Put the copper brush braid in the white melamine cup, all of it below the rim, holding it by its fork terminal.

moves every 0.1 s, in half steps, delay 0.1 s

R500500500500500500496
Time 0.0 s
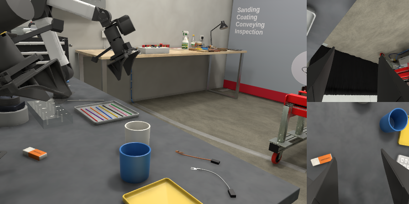C516 R451538380547587513579465449075 L471552522551586493540484590075

R513500502496496500500
R531498506489490497491
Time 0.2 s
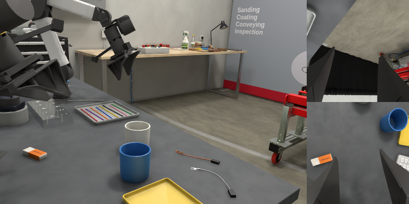C516 R451538381547587513579465449071 L471552522551586493540484590075

R561498514477478497500
R593500526467464494491
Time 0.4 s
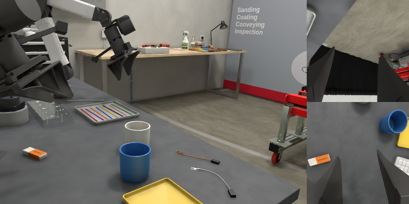C516 R454539381546588512581464454062 L471552522551586493540484590075

R612504536459454496500
R617508537457450497491
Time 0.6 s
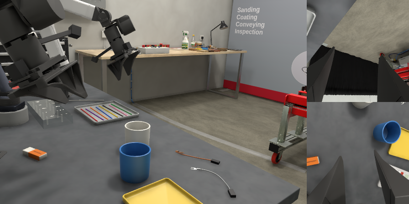C516 R463539384546589507585459469053 L471552522551586493540484590075

R616514538456448500500
R614520539455448502491
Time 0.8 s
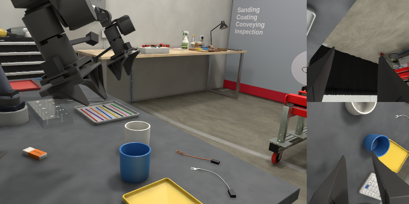C516 R473540387545589502589455488044 L471552522551586493540484590075

R613526542455448505500
R611530543456448507491
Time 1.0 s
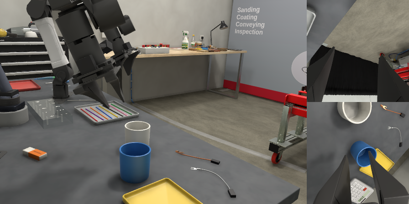C516 R483543390544590497589456509035 L471552522551586493540484590075

R606538541457448508500
R598546539457448513494
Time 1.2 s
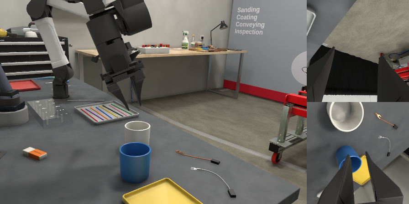C516 R494545394543590491587461529026 L471552522551586493540484590075

R590560537456448516500
R585574532457448517500
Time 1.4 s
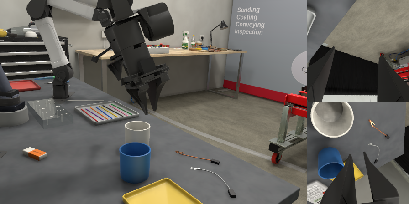C516 R503550397542590486582469548020 L471552522551586493540484590075

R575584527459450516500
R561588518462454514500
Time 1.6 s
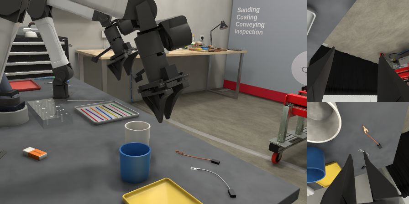C516 R512558401540589480572483567020 L471552522551586493540484590075

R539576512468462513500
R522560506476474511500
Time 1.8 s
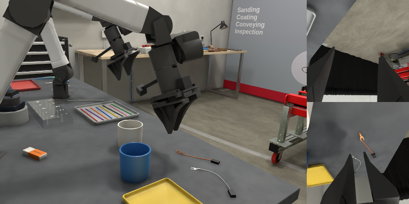C516 R516564402539589476565491575020 L471552522551586493540484590075

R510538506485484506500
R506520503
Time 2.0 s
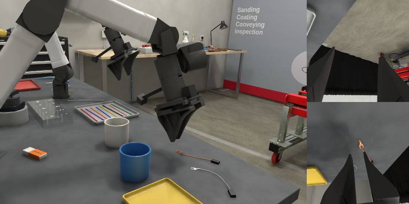C516 R517569402538589474560498580020 L471552522551586493540484590075

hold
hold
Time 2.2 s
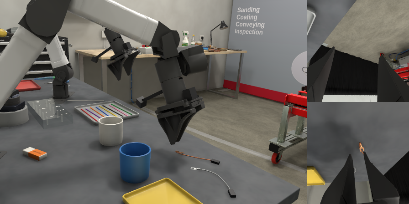C516 R517570402538589473558500581020 L471552522551586493540484590075

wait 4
R505524504498496501500
R503540505501494502500
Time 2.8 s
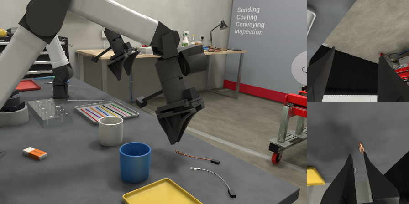C516 R517570402538589473558500581020 L471552522551586493540484590075

R506544499
R505536493499498503500
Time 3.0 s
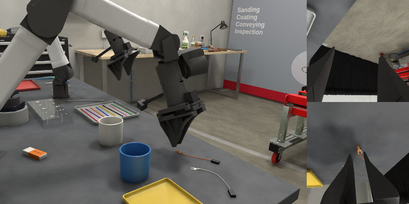C516 R518573402539588474557499582020 L471552522551586493540484590075

R506528490
R505526488
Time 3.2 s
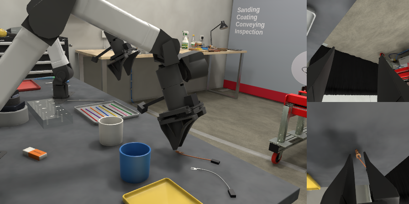C516 R519574402539588474557499582020 L471552522551586493540484590075

R504528486
R504530486
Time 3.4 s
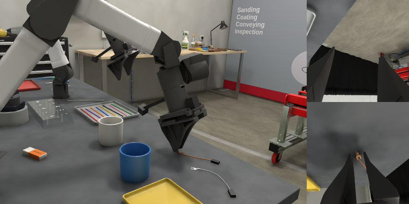C516 R519576401539588474557499582020 L471552522551586493540484590075

hold
hold
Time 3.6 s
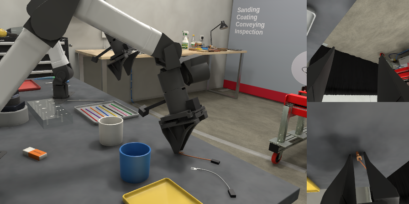C516 R519576401539588474557499582020 L471552522551586493540484590075

R500522491497502504480
hold
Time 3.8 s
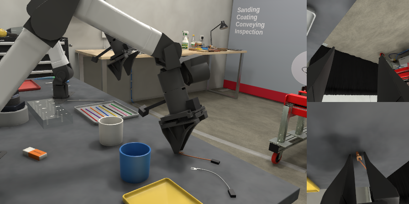C516 R520576401539588474557499582005 L471552522551586493540484590075

hold
hold
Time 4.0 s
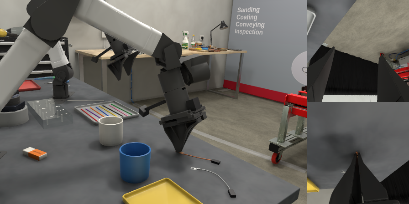C516 R520576401539588474557499582003 L471552522551586493540484590075

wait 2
R512502489500500504500
R528482484504500503500
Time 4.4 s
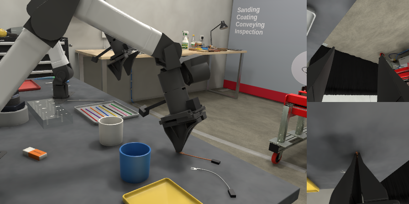C516 R520576401539588474557499582003 L471552522551586493540484590075

R548462475506502499500
R558450469510502497500
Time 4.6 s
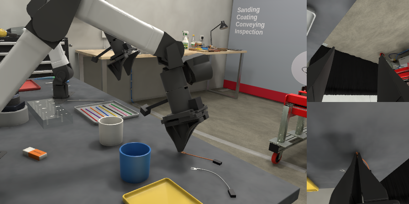C516 R523573399539589475557498582003 L471552522551586493540484590075

R565440465511502496500
R565432465511504496500
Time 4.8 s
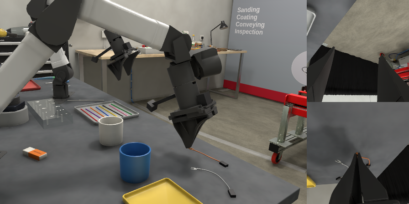C516 R527570397540589477558495581003 L471552522551586493540484590075

R554430470510504497500
R537426477511504499500
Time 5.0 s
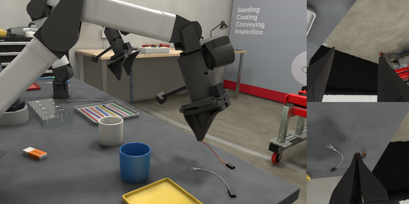C516 R533563395542588480558490581003 L471552522551586493540484590075

R505416488511504499500
R475406500513504499500
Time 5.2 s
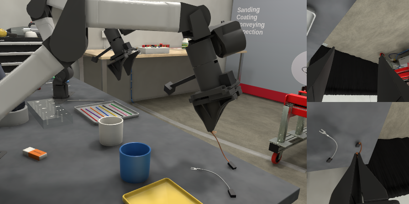C516 R539552392545587483559484579003 L471552522551586493540484590075

R446406514513504502500
R430412526513502502500
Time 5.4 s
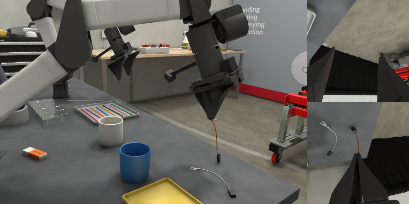C516 R536542393547587487559480578003 L471552522551586493540484590075

R414422530512504500500
R408414540514504488500
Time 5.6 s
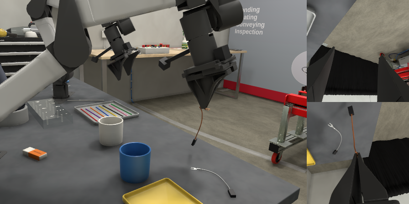C516 R531539395543589488561481577003 L471552522551586493540484590075

R397424545516504484500
R392454545517502486500
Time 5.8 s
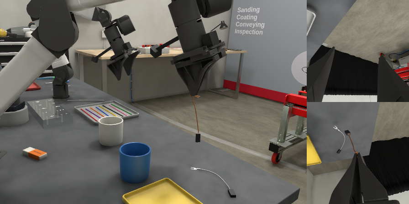C516 R523534397543590490562479575003 L471552522551586493540484590075

R393484542515504489500
R395502538512504493500
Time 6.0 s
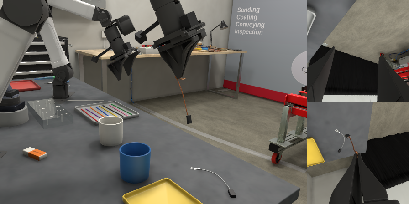C516 R513528401548588494561471574003 L471552522551586493540484590075

R395506538510504494500
R398502535512506493500
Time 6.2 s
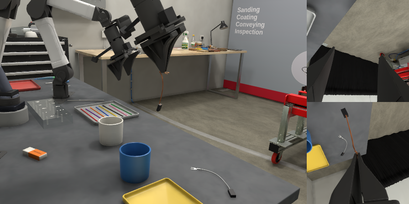C516 R503529405549587497562468572003 L471552522551586493540484590075

R399498532514506492500
R400500531514506492500
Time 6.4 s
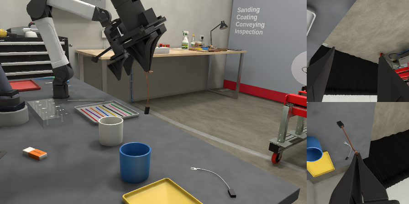C516 R491529409550586500563464569003 L471552522551586493540484590075

R408500529512504493500
R422502525510504494500
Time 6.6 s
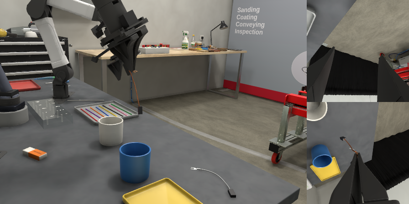C516 R484529411552586502563460567003 L471552522551586493540484590075

R442502519510504497500
R455504514
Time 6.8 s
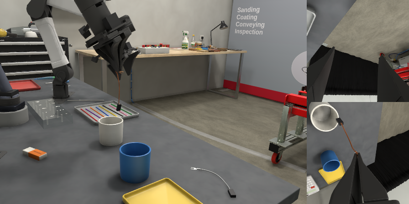C516 R475528415553584505563456564003 L471552522551586493540484590075

R473504506503502498500
R485504502
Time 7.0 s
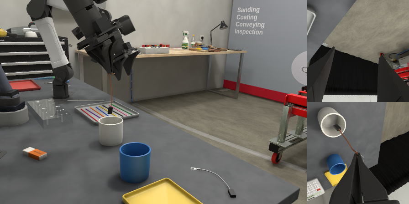C516 R473528416553584507563455563003 L471552522551586493540484590075

hold
hold
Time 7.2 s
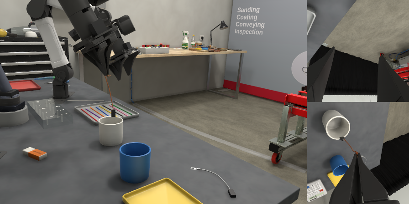C516 R471529416553585507564455563003 L471552522551586493540484590075

hold
hold
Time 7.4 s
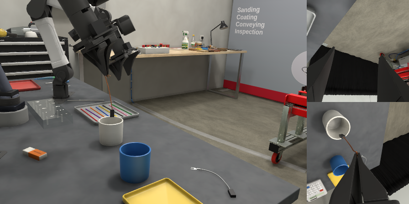C516 R471529416553585507563455563003 L471552522551586493540484590075

hold
hold
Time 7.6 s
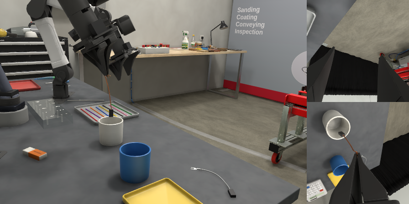C516 R471529416553585507563455563003 L471552522551586493540484590075

hold
hold
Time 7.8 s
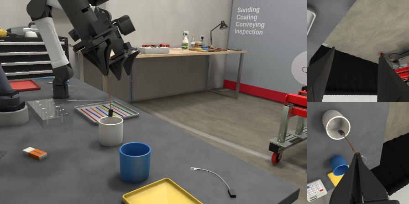C516 R471529416553585507563455563003 L471552522551586493540484590075

hold
hold
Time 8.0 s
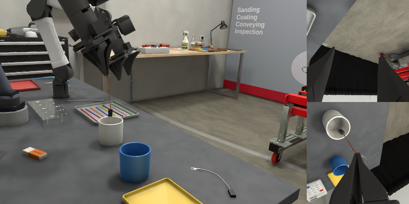C516 R471529416553585507563455563003 L471552522551586493540484590075

hold
R503520501499500503500
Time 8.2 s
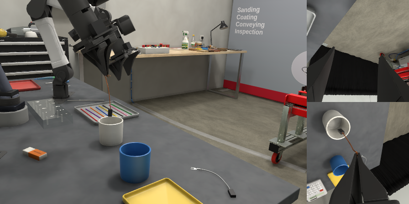C516 R471529416553585507563455563003 L471552522551586493540484590075

R505544502496500509500
R505568502494502515500
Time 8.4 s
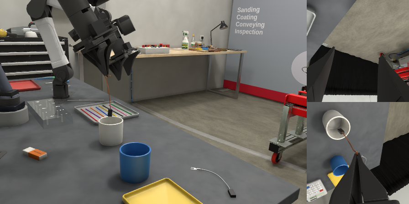C516 R471530416553585507564455563003 L471552522551586493540484590075

R507580501495504516500
R507588496495506516500
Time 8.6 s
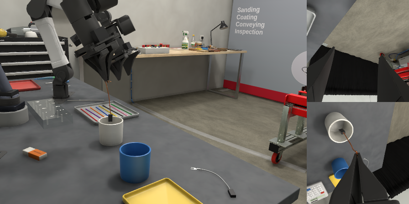C516 R471535416550587505565459564003 L471552522551586493540484590075

R509592495494504517500
R510590497494502517500
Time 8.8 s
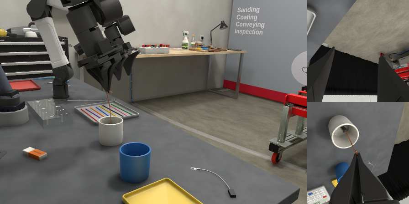C516 R472542416545589503568463563003 L471552522551586493540484590075

R513590499494502517500
R513586499493502516500
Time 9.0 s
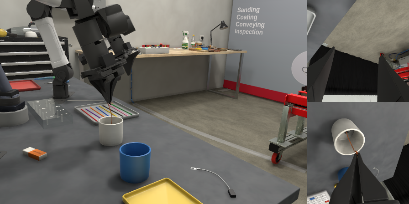C516 R473552416540592501571469564003 L471552522551586493540484590075

R511582499494502515500
R505570497
